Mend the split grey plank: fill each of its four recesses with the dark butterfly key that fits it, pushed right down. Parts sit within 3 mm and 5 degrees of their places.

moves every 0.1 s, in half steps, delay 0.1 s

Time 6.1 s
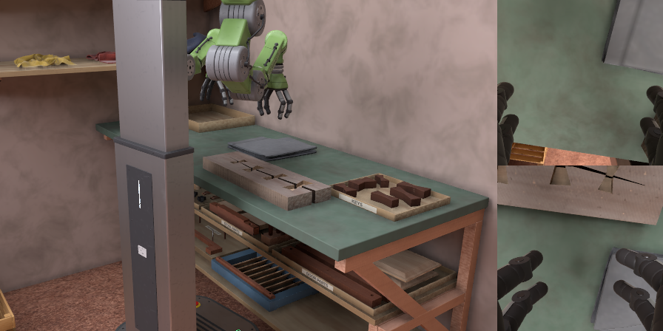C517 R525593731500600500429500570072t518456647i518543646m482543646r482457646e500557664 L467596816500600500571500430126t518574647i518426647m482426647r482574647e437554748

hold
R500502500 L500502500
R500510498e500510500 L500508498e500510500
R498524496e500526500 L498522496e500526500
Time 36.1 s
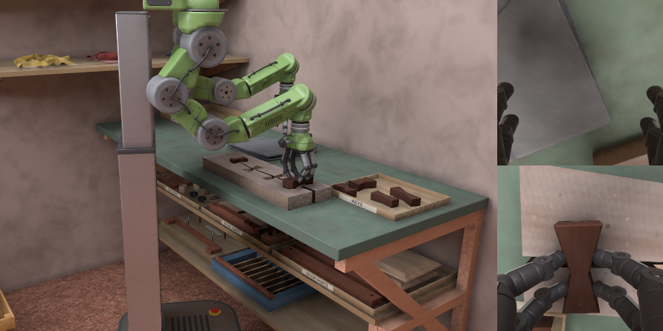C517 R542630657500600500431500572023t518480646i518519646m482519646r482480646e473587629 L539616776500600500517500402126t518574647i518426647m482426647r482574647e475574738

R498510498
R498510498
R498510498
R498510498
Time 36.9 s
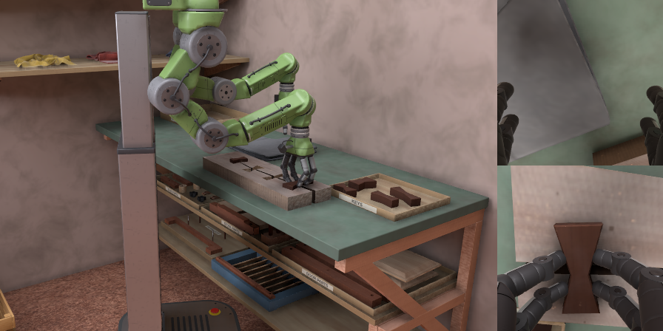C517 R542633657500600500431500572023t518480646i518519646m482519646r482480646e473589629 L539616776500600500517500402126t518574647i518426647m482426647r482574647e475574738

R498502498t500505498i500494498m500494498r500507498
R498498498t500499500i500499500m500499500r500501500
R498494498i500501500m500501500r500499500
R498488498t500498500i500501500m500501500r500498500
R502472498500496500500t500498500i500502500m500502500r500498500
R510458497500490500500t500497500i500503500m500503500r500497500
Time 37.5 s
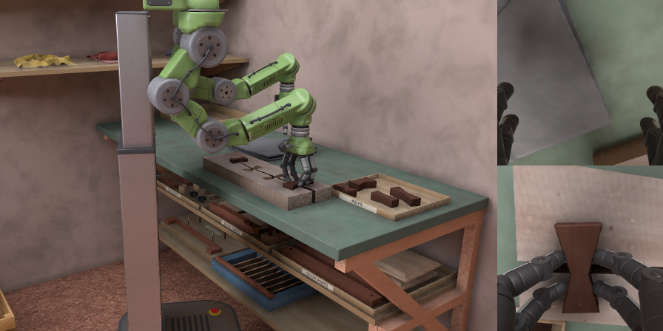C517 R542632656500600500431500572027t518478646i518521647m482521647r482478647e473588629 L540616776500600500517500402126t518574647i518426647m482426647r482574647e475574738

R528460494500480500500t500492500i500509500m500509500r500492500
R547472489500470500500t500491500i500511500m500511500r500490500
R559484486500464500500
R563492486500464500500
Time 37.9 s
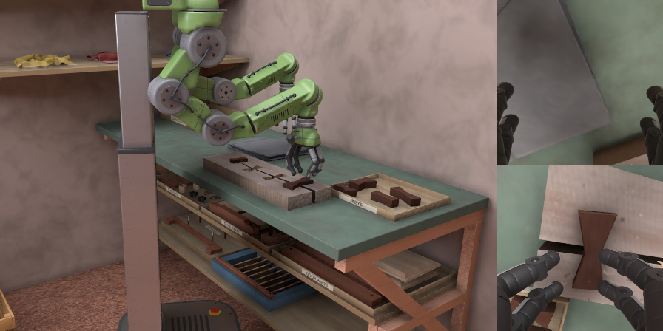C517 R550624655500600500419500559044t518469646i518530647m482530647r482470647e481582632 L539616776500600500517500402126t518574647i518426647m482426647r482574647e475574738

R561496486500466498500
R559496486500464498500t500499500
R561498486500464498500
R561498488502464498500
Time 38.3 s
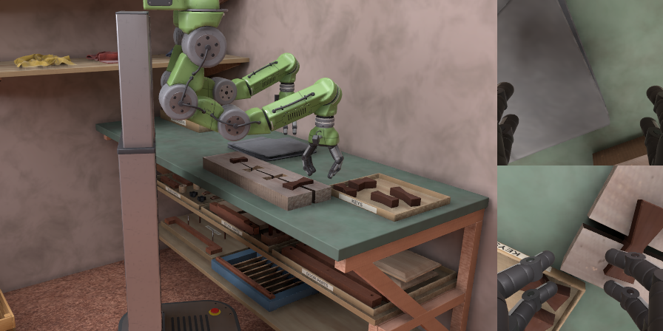C517 R564624652499600500406500535049t518467646i518533647m482533647r482467647e493579634 L540616776500600500517500402126t518574647i518426647m482426647r482574647e475574738

R561498486500466498500
R561498486500466498500
R561498486500464498500
R561498488500464498500
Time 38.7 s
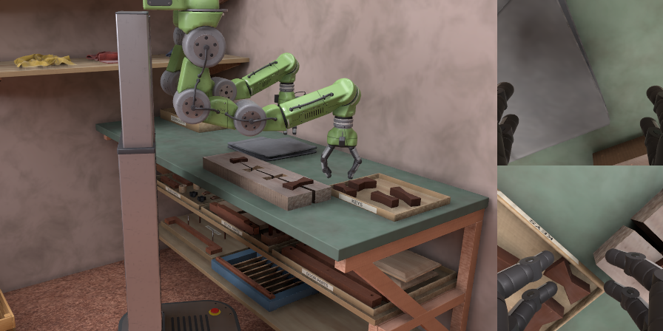C517 R578624649499600500400499509050t518467646i518533647m482533647r482467647e505575635 L540616776500600500517500402126t518574647i518426647m482426647r482574647e475574738

R561498486500466498500
R561500486502466498500
R561500488502464498500
R561500486500464498500
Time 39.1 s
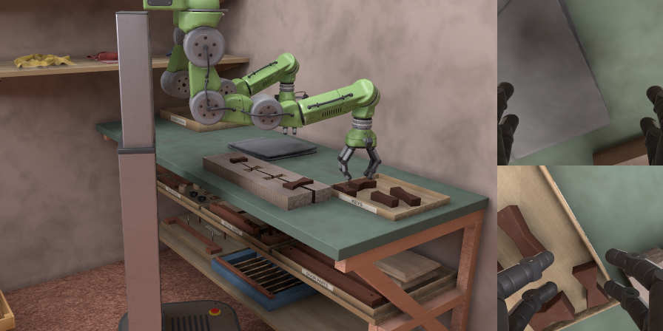C517 R592624646499600500402499482050t518467646i518533647m482533647r482467647e518571635 L539616776500600500517500402126t518574647i518426647m482426647r482574647e475574738

R561502486500464498500
R559508488500466498500
R551518489500466498500
R544530491500468498500
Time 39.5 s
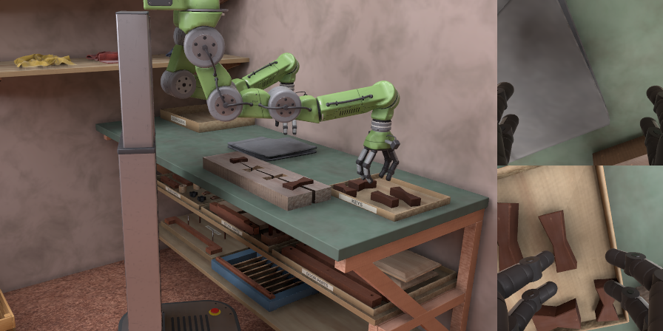C517 R605625643499600500410499457050t518467646i518533647m482533647r482467647e530565634 L540616776500600500517500402126t518574647i518426647m482426647r482574647e475574738

R524534494500478496500
R506530498500490496500
R496518500
hold
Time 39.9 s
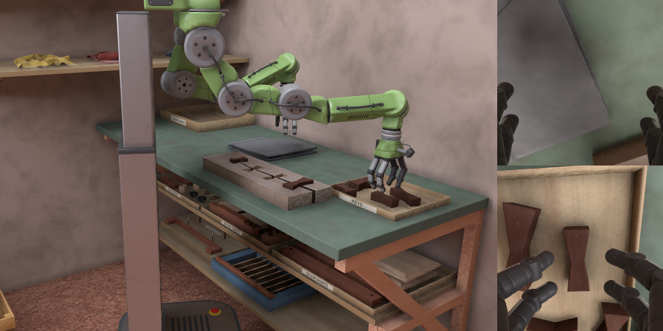C517 R610632642499600500417499445050t518467646i518533647m482533647r482467647e533565634 L540616776500600500517500402126t518574647i518426647m482426647r482574647e475574738

hold
hold
R500508504502500500500t500502500i500497500m500497500r500503500
R500516506t500504500i500495500m500495500r500505500
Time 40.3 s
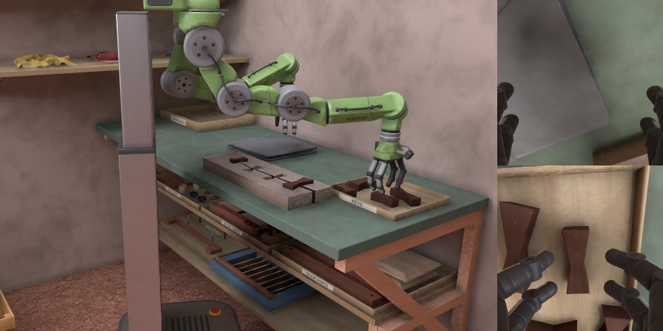C517 R610632642500600500417500445050t518467646i518533647m482533647r482467647e533566634 L539616776500600500517500402126t518574647i518426647m482426647r482574647e475574738

R498524504t500504500m500495500r500505500
R498526504t500504500i500495500m500495500r500505500
R498522502t500504500i500495500m500495500r500505500
R498514500t500504500i500495500m500495500r500506500
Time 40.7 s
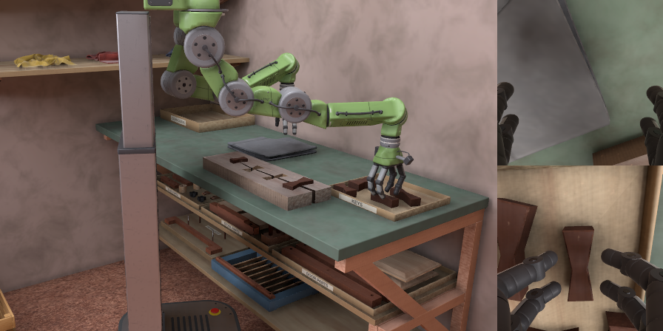C517 R610638644500600501417500445040t518472646i518528647m482528647r482473647e534567635 L540616776500600500517500402126t518574647i518426647m482426647r482574647e475574738

R498508498t500504500i500495500m500495500r500505500
Rt500504500i500495500m500495500r500505500
Rt500504500i500495500m500495500r500506500
Rt500504500i500495500m500495500r500505500
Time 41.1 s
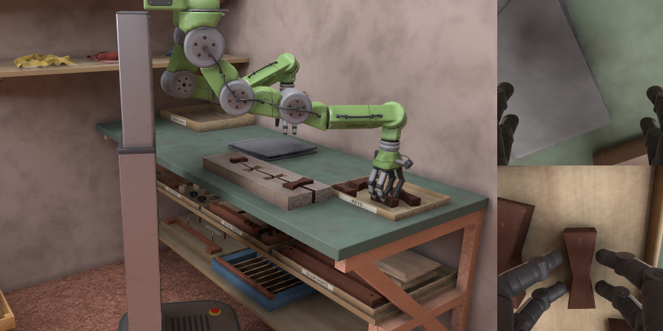C517 R610640644500600501417500445029t518477646i518522647m482522647r482478647e534568635 L539616776500600500517500402126t518574647i518426647m482426647r482574647e475574738

Rt500504500i500495500m500495500r500506500
Rt500504500i500495500m500494500r500506500
Rt500504501i500495500m500499500r500501500
Rt500502499i500496498m500495498r500505498
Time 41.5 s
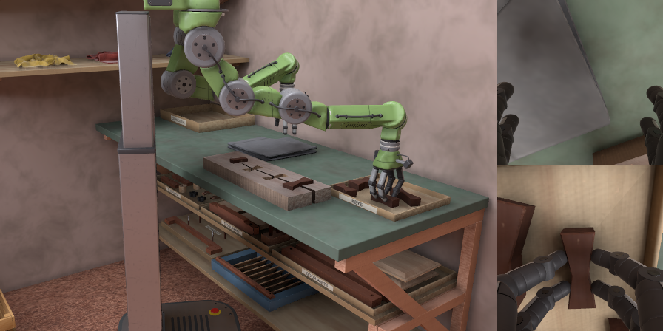C517 R610639644500600501417500445021t518481647i518518647m482519648r482482648e534568635 L539616776500600500517500402126t518574647i518426647m482426647r482574647e475574738

R498496500t500505498i500491497m500490496r500510496
R498482500t500508496i500486494m500484494r500516494
R496464500500502500500
R490446501500508500500m500486495r500515494
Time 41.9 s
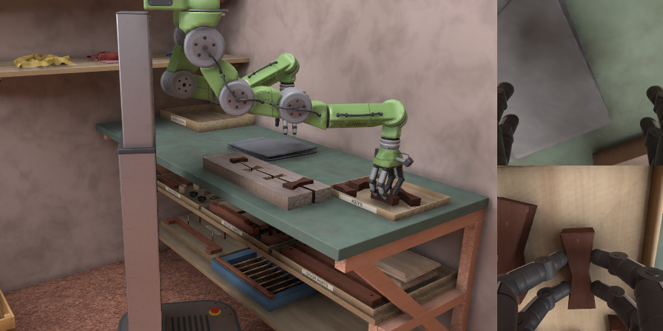C517 R610636644500600501416500445019t518481646i518517646m482518647r482483647e533567635 L540616776500600500517500402126t518574647i518426647m482426647r482574647e475574738

R480436505500516500500
R463442514500526500500
R445456522500532500500
R435474524500536502500e450510507 Le502502502
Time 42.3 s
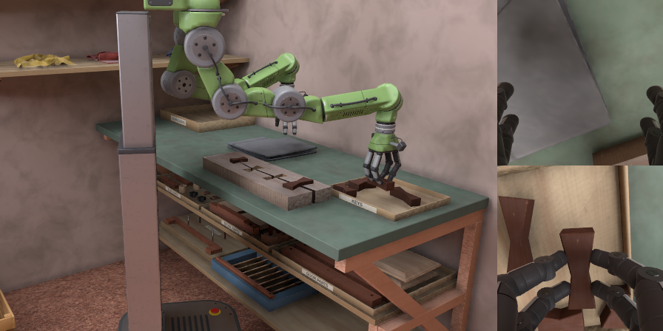C517 R603624647501600501408501460019t518481646i518517646m482518647r482483647e526567636 L539616776500600500517500402126t518574647i518426647m482426647r482574647e475574738

R432488527500538502500
R430496529500538502500
R430500529500536502500
R432500527500536502500
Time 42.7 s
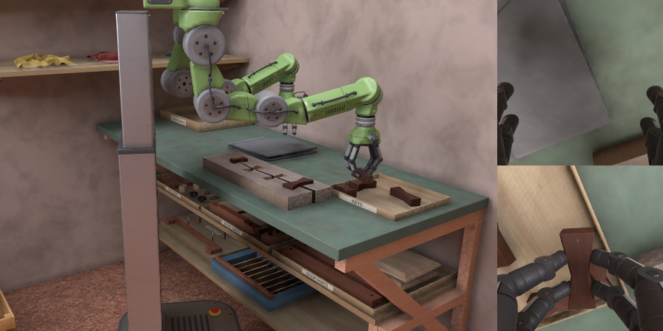C517 R589623653501600500401501487019t518481646i518517646m482518647r482483647e513572637 L539616776500600500517500402126t518574647i518426647m482426647r482574647e475574738

R430500527500538502500
R430500527500538502500
R430500529500536502500
R430502529500536502500
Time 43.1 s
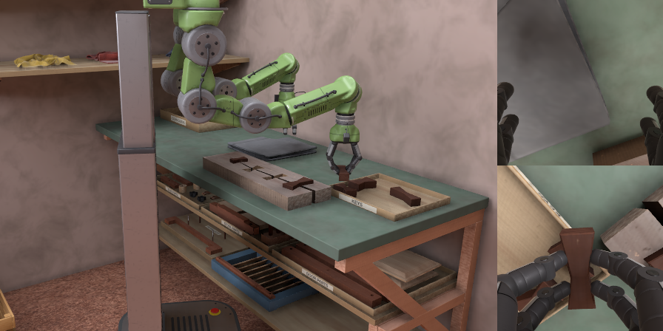C517 R574623659501600500401501514019t518481646i518517646m482518647r482483647e501577637 L539616776500600500517500402126t518574647i518426647m482426647r482574647e475574738

R430502527500538502500
R430500527500538502500
R430500529500536502500
R432500529500536502500
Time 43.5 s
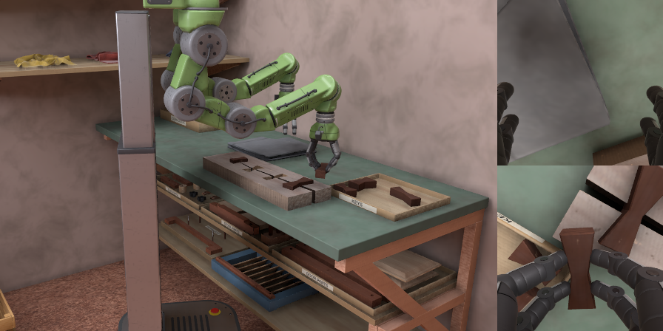C517 R559623665501600500409501541019t518481646i518517646m482518647r482483647e490580637 L539616776500600500517500402126t518574647i518426647m482426647r482574647e475574738

R432500527500538502500
R430500527500538500500
R430500527500536500500
R432500527500536502500
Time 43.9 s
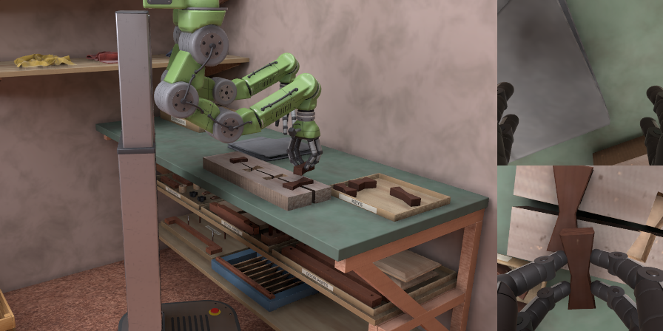C517 R544623672501600500424501565019t518481646i518517646m482518647r482483647e480584634 L539616776500600500517500402126t518574647i518426647m482426647r482574647e475574738

R432500527502536502500
R434504526502536502500
R437508524500532502500
R455512517500520502500
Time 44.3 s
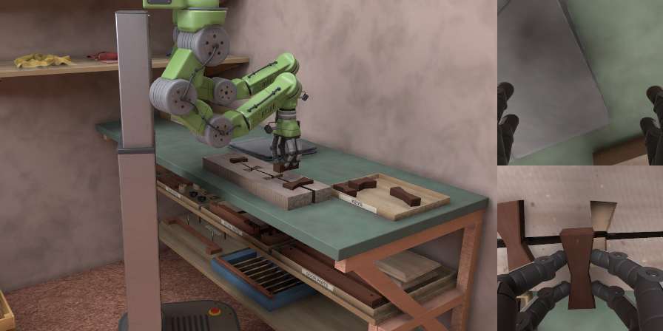C517 R530624678501600500443501582019t518481646i518517646m482518647r482483647e474587632 L539616776500600500517500402126t518574647i518426647m482426647r482574647e475574738

R475516510
R488512503
hold
hold
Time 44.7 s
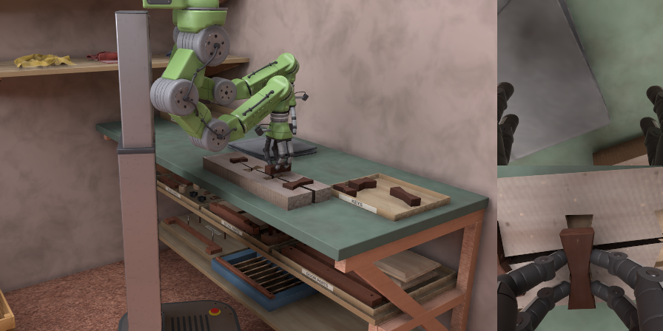C517 R527626679500600500446500584019t518481646i518517646m482518647r482483647e472589631 L540616776500600500517500402126t518574647i518426647m482426647r482574647e475574738

hold
R496502496500502500500
R492504495
R490504495500502500500
R492506495500502500500e491498493
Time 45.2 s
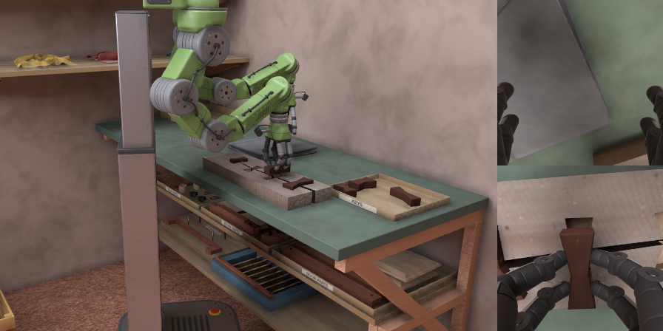C517 R526627678500600500447500585019t518481646i518517646m482518647r482483647e472589630 L539616776500600500517500402126t518574647i518426647m482426647r482574647e475574738

R492506495500502500500e491496491
R492506495500502500500e491496493
R494508496e494498494
R496510498e496500496
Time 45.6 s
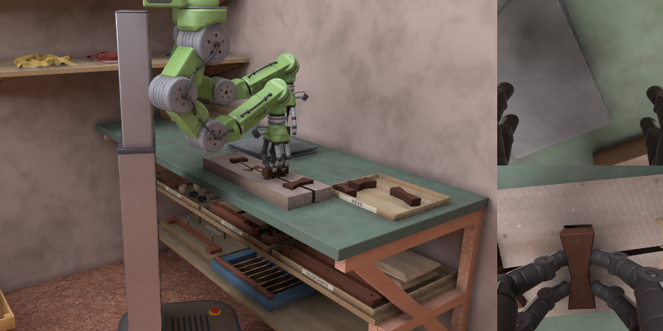C517 R525629678500600500448500586019t518481646i518517646m482518647r482483647e470588628 L539616776500600500517500402126t518574647i518426647m482426647r482574647e475574738

R496510498e496504496
R498510498e498506498
R500510498e498506498
R500510498e498506498
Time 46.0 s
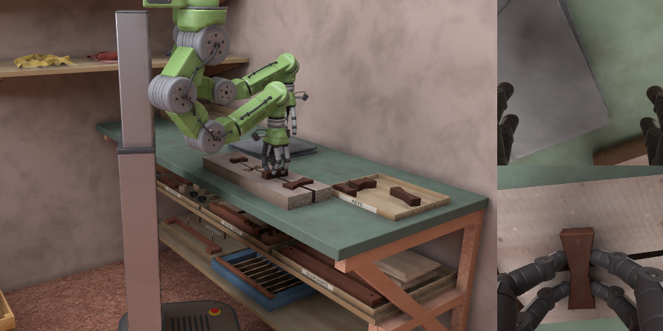C517 R525631678500600500448500586019t518481646i518517646m482518647r482483647e469589628 L539616776500600500517500402126t518574647i518426647m482426647r482574647e475574738

R498508498e498504498
R498510500
R498510500
R498508498
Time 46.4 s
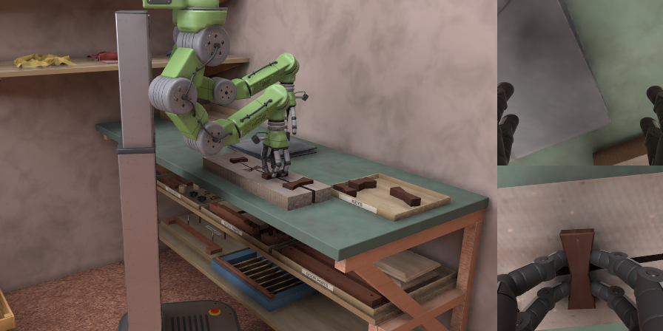C517 R525633678500600500448500586019t518481646i518517646m482518647r482483647e469590628 L539616776500600500517500402126t518574647i518426647m482426647r482574647e475574738

hold
hold
R500502498t500506498i500491497m500490496r500511496
R500498498t500502499i500497499m500496499r500504499
R498494498t500499500i500501500m500501500r500499500
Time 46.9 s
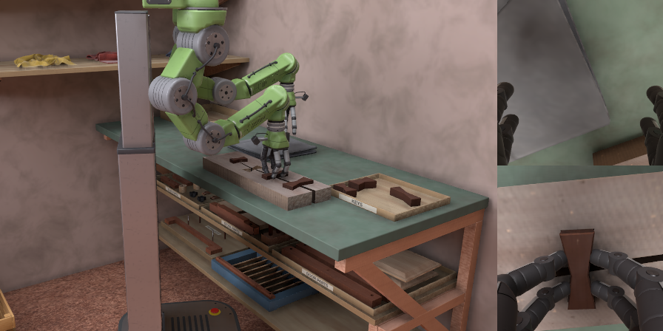C517 R525633678500600500448500586019t518481646i518517646m482518646r482483647e469590628 L539616776500600500517500402126t518574647i518426647m482426647r482574647e475574738

R498488498t500499500i500501500m500501500r500499500
R502472498500496500500t500498500i500502500m500502500r500498500
R508460495500490500500t500498500i500502500m500502500r500498500
R524462492500478500500t500494500i500507500m500506500r500493500
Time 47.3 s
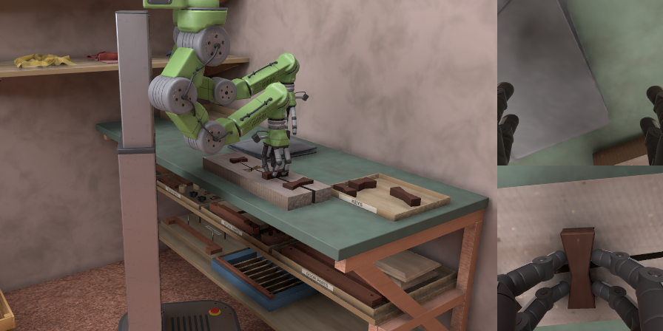C517 R525629677500600500447500585024t518479646i518519647m482520647r482480647e470587629 L539616776500600500517500402126t518574647i518426647m482426647r482574647e475574738

R539472489500468500500i500507500m500507500r500493500
R549482487500464500500i500506500
R553490484500464498500
R553494484500464498500
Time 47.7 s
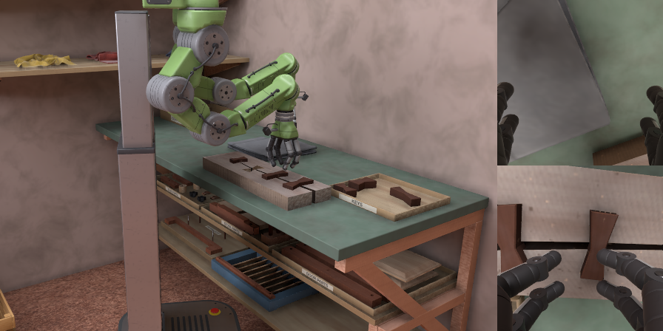C517 R534624675500600500428500570036t518474646i518526647m482526647r482474647e475583632 L539616776500600500517500402126t518574647i518426647m482426647r482574647e475574738

R551496485500464500500i500501500
R551498485500464498500
R553500486500462498500
R553498486500462498500
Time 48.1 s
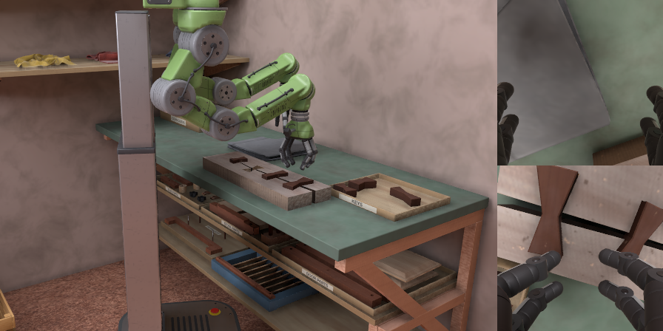C517 R546624672500600500412500547037t518474646i518527647m482527647r482473647e482580635 L539616776500600500517500402126t518574647i518426647m482426647r482574647e475574738

R553498484500464498500
R551498485500464498500
R551498485500464500500
R551498487500464500500
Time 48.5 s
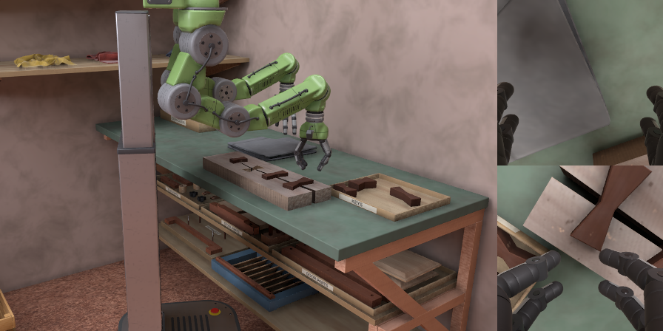C517 R558624669500600500402500521037t518474646i518527647m482527647r482473647e491578638 L539616776500600500517500402126t518574647i518426647m482426647r482574647e475574738

R553500484500464498500
R553500484502464498500
R551500487502464498500
R551502487500464498500
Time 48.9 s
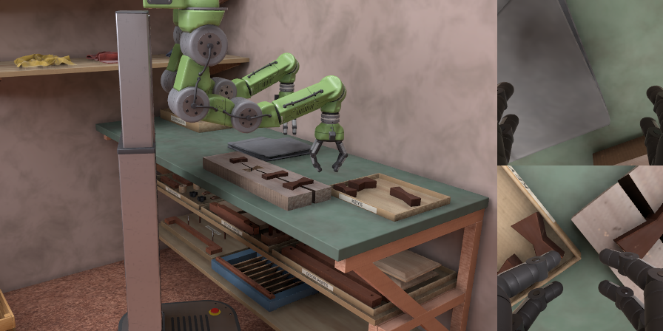C517 R570624666499600500400499494037t518474646i518527647m482527647r482473647e500575639 L539616776500600500517500402126t518574647i518426647m482426647r482574647e475574738

R551508485500464498500
R545518487500464498500
R537528489500466498500
R522532493500476498500
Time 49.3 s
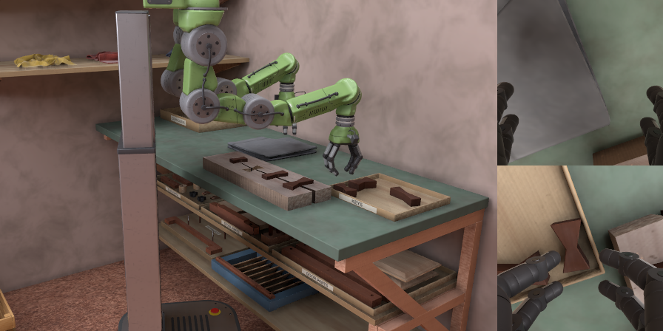C517 R581627663499600500406499467037t518474646i518527647m482527647r482473647e508573640 L540616776500600500517500402126t518574647i518426647m482426647r482574647e475574738

R506528496502488498500
R498516498502494498500
hold
hold
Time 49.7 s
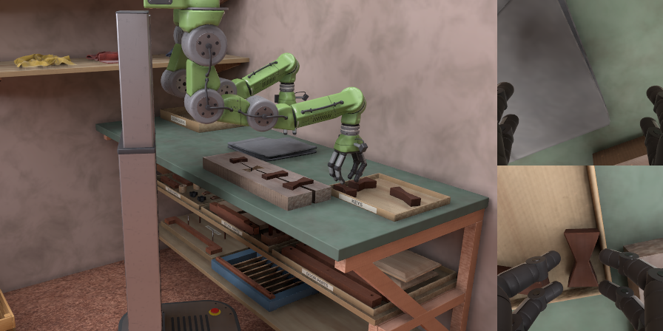C517 R583632663500600501409500458037t518474646i518527647m482527647r482473647e509575640 L539616776500600500517500402126t518574647i518426647m482426647r482574647e475574738

hold
R498506500498502500500
R498516498
R496522498
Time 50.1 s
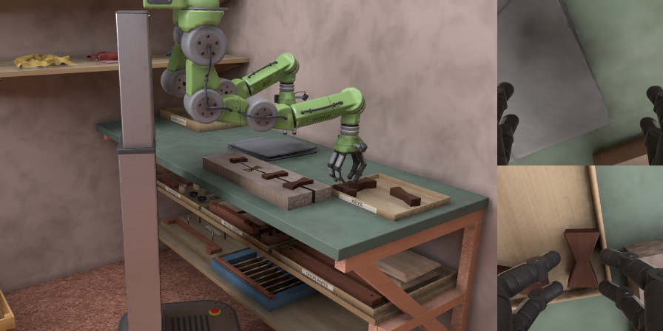C517 R582633663500600500409500458037t518474646i518527647m482527647r482473647e509576640 L539616776500600500517500402126t518574647i518426647m482426647r482574647e475574738

R496522498
R496520498
R500514498
R504506500
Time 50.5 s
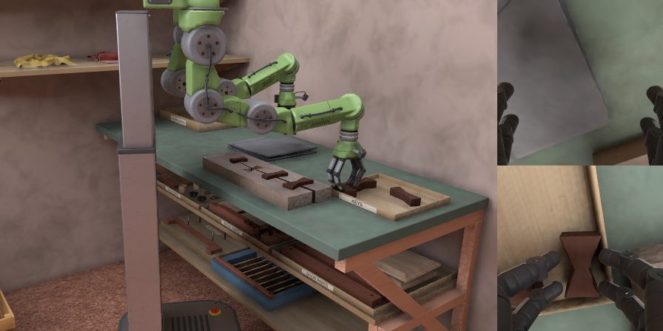C517 R582638663500600500409500459037t518474646i518527647m482527647r482473647e508577640 L539616776500600500517500402126t518574647i518426647m482426647r482574647e475574738

R506502504
R508504503
R508502503
R502502500
